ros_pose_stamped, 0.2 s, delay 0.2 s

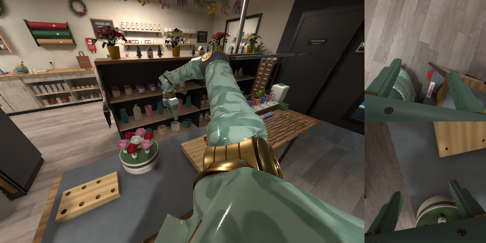R 397 -643 255, -5 -8 -100, -80 60 -1, 71. L 364 256 332, 18 30 -94, 85 -52 0, 71. Base. Head -66 32. Camera 80 -82 617, 35 -77 -54, -91 -41 0
right_pose: {position: {x: 0.3971, y: -0.6431, z: 0.2545}, orientation: {x: 0.449, y: -0.892, z: 0.025, w: 0.043}}
right_gripper: {position: 0.0711}
left_pose: {position: {x: 0.3639, y: 0.2556, z: 0.3322}, orientation: {x: -0.858, y: -0.481, z: -0.156, w: 0.089}}
left_gripper: {position: 0.0709}
base: {forward: 0.0000, left: 0.0000, turn_left: 0.000}
head: {pan: -1.144, tilt: 0.566}

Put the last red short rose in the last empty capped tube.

finished: true
